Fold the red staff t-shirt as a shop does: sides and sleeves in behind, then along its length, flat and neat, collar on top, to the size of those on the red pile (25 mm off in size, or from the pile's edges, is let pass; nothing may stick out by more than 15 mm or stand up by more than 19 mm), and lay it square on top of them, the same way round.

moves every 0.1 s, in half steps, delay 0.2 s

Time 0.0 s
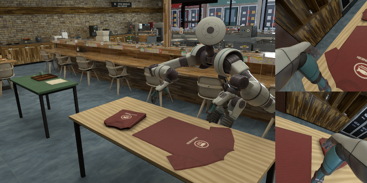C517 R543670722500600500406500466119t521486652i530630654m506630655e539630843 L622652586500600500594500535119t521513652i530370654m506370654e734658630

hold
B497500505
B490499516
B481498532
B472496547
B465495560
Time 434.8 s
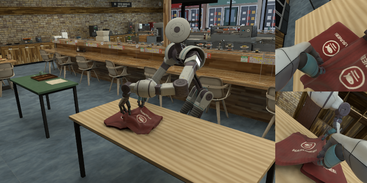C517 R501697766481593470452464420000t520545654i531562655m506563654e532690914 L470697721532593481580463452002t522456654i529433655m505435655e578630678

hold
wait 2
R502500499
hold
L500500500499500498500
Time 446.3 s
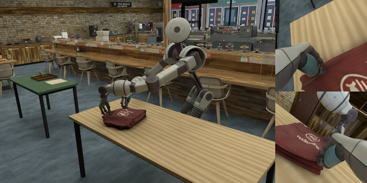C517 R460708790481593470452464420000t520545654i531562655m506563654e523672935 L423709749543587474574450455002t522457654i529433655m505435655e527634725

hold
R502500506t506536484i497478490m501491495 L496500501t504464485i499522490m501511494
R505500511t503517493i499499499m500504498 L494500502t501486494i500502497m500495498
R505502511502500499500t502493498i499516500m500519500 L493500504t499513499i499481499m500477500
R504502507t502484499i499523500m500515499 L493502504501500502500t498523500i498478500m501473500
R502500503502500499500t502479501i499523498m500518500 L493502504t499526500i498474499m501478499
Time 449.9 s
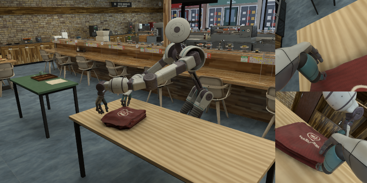C517 R463703796486596477450473418036t521529653i530586654m506586655e519667938 L414700754536591478578458453038t522469652i530413654m506410654e523629729

R494484509503500498500 L527466475509500513500i500499500
R490486511 L538468466509500513500
R484488515502500499500 L546472458510500512500
R481490519502500499500 L552478455510498512500e572508417
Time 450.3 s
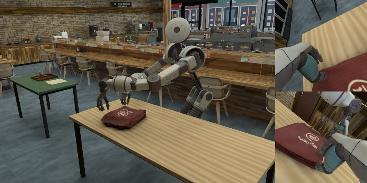C517 R461700798487597479450475417036t521529653i530586654m506586655e518664940 L418693750526595483581469451044t521474653i530410654m506410654e533631714

R476492522502500499500 L552484452510498512500
R475494524503500498500 L552488455510500512500
R473494525 L548494457508500512500
R473494525502500499500 L546500461507500510500
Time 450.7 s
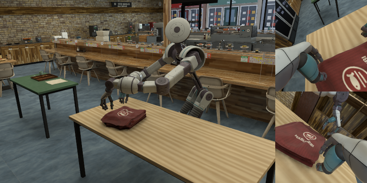C517 R457698802488597480450477417036t521529653i530586654m506586655e516661942 L429689740517598490584480449044t521474653i530410654m506410654e549633698

R476496525502500499500 L545502463507500507500
R476498525503500498500 L544500462507500507500
R476498522 L544500462507500507500
R477500520 L546500461505500508500e563498461
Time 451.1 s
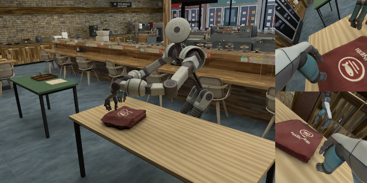C517 R451697808489598482449479416036t521529653i530586654m506586655e515657945 L438689732509599494585489449044t521474653i530410654m506410654e563635688

R478500521502500499500 L546502461505500508500e566496462
R478502521 L546502461505500508500e566496466
R478502521 L547504462507500507500
R480502520 L544500462508500509500
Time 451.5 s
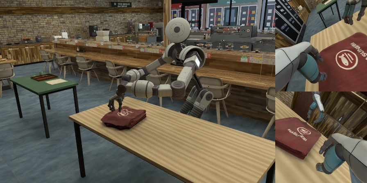C517 R446697813490598483449480416036t521529653i530586654m506586655e515654946 L449689723502600498586498448044t521474653i530410654m506410654e577635680

R480502520502500499500 L544502462507500507500
R479502519 L544502462505500508500
R477502520 L544502462505500508500
R478506521502500499500 L543506460505500508500
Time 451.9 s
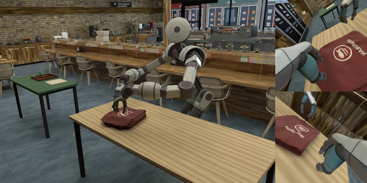C517 R442697817490598483449481416036t521529653i530586654m506586655e515652948 L457689716496600502586505448044t521474653i530410654m506410654e590634675

R478504521 L539508460505500508500
R477506520e494488506 L538516463504500507500
R479508519 L536520467504500507500
R482506516502500499500 L529522471503500505500e538490489
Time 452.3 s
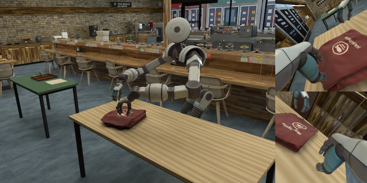C517 R437698821491598484449481416036t521529653i530586654m506586655e514650949 L465691708490599506585512449044t521474653i530410654m506410654e603633671

R487504513 L524520475503500505500
R488504510 L519516481
R493506507 L515514486504500502500
R495502503 L508508490
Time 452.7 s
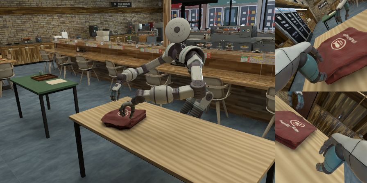C517 R434700824491598485449482416036t521529653i530586654m506586655e514649950 L471695703486599508584516449044t521474653i530410654m506410654e610631669

R497502502 L506506494
R498500501
hold
hold
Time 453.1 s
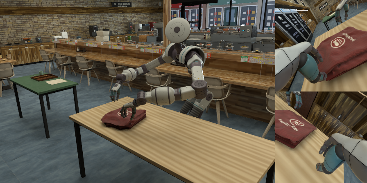C517 R433700825491598485449482416036t521529653i530586654m506586655e514649950 L472696701485599509584517449044t521474653i530410654m506410654e612631669

L498504501t500498500i500501500m500501500
L498508501t500495500i500504500m500504500
L497514502499500498500m500504500
L497518502t500496500i500504500m500504500
L495520503498500497500t500496500i500504500m500504500
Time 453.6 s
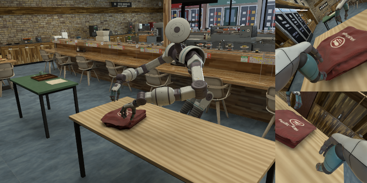C517 R433700825491598485449482416036t521529653i530586654m506586655e514649950 L472698701486599509584517449037t521470653i530413654m506413654e611632669

L496522501t500498500i500501500m500501500
L496522501499500498500t501488497i500507498m500504499
L498524501499500498500t500499500i500502500m500502500
L498524501t500495499i500503500
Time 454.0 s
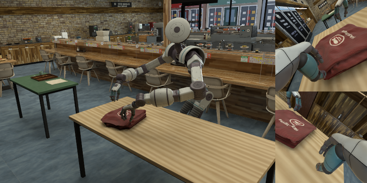C517 R433700825491598485449482416036t521529653i530586654m506586655e514649950 L471703702488599508585515449028t522465653i530417654m506416654e609634670

L500524500t499505501i500497501m500499501
L500522500i500499501m500500501
L500520500
L500516500
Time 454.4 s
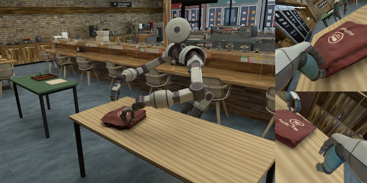C517 R433700825491598485449482416036t521529653i530586654m506586655e514649950 L471708702488599508585514449027t521465653i530418654m506417655e608637671

L502510499
L502504499
L500502500
hold
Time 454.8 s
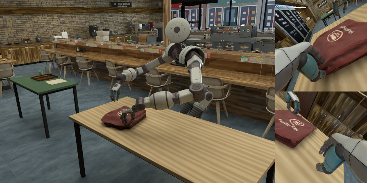C517 R433700825491598485449482416036t521529653i530586654m506586655e514649950 L471710702488599508585514449028t521466653i530418655m506418655e608638672

hold
Li500500499
L500500500499500498500t500498501i500504500m500504500
L498500501t500496501i500505500m500506500
L497500502t500495500i500505500m500506499
L497502502t500499499i500506499m500506499
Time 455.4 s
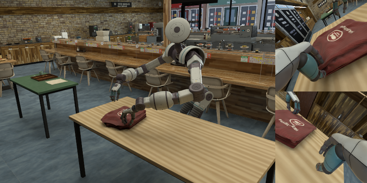C517 R433700825491598485449482416036t521529653i530586654m506586655e514649950 L471710702489599507585513449025t521465654i530421655m506421655e607638672

L497502502502500503500i500506500m500506500
L497502502503500505500i500505500
L498502501504500507500i500505500m500505500
L498504501503500508500i500506500m500506500
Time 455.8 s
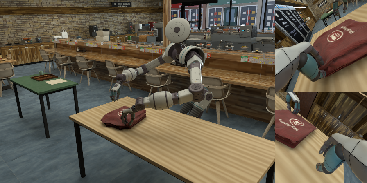C517 R433700825491598485449482416036t521529653i530586654m506586655e514649950 L470710702487599508585515449020t521467653i530427655m506428655e608638672

L498504501503500508500t501498500i500506500m500506500
L498504501505500508500i500507500m500506500
L497504499505500508500i500507499m500507499
Lt501495500m500502499
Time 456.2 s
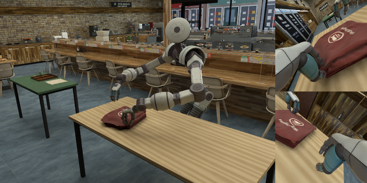C517 R434700825491598485449482416036t521529653i530586654m506586655e514649950 L470709703482598511584521449014t521468654i530433656m505434655e610639672

Lt501489498i500505498m501503498
L498506501t501489498i500505498
hold
hold
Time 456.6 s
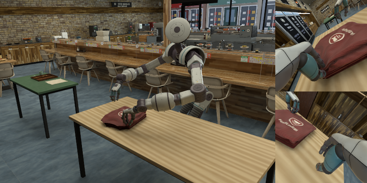C517 R434700825491598485449482416036t521529653i530586654m506586655e514649950 L469710702480597512583523450006t521464653i530438654m506437654e610640672

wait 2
Lm500502499
hold
L500504500503500501500
L503502501504500502500t501493499
L504500499503500505500
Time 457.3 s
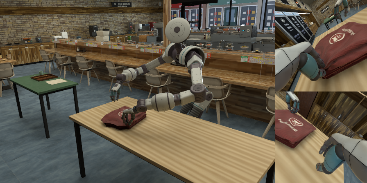C517 R433700825491598485449482416036t521529653i530586654m506586655e514649950 L469710703480597513583524450004t521463653i530438654m506437654e610640672

L506498498502500506500t500494499i499504499m500503500
L508498497503500505500t500493498
L509496496503500505500t500492498i499506498m500504499
L508496495504498507500t501490498i500507498m500505498e515494497
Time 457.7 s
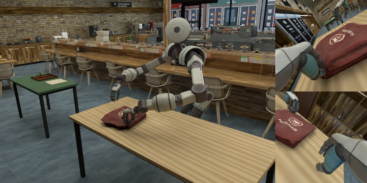C517 R433700825491598485449482416036t521529653i530586654m506586655e514649950 L471709702476596515582528450002t522460653i530438655m506438655e613640672

L509498496504500507500t501490498i500508498
L509498496504500507500t501488497i500509497m500505498
L511500495503500505500t501486496
L513498494503500505500t501485496i499509497m501506497
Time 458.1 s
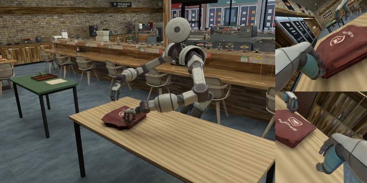C517 R433700825491598485449482416036t521529653i530586654m506586655e514649950 L472708702471594517581534452001t521460653i530440654m505438655e616640672

L511500495503500505500t501484496
L509502496t501483495i499510496
L505500497501500502500t501482495i499510496
L503500498t502481494i499511495m500507496
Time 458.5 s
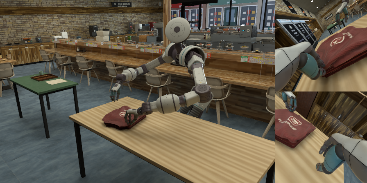C517 R433700825491598485449482416036t521529653i530586654m506586655e514649950 L474708701469593519580537452001t522460653i530440654m506438655e620641672

Lt502480494
Lt502479494i498512495m501508496
Lt502479493i498514494
Lt502479493
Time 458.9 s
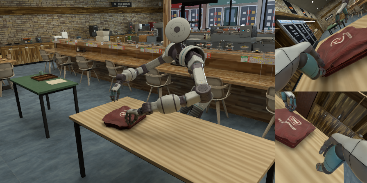C517 R433700825491598485449482416036t521529653i530586654m506586655e514649950 L475708701468593519580537452000t522459653i530438655m505438655e620641672

Lt502477492i500515493m501508495
Lt502476492i500516493m501509495
hold
Lt501475491
Lt501474491
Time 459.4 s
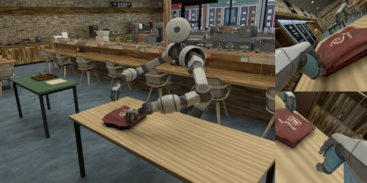C517 R433700825491598485449482416036t521529653i530586654m506586655e514649950 L475708701468593519580537452000t523459653i535440654m506438655e620641672

Lt501473490m500511494
Lt501472489i491515493
Lt501471489
Lt503474490
L502502499t503476491
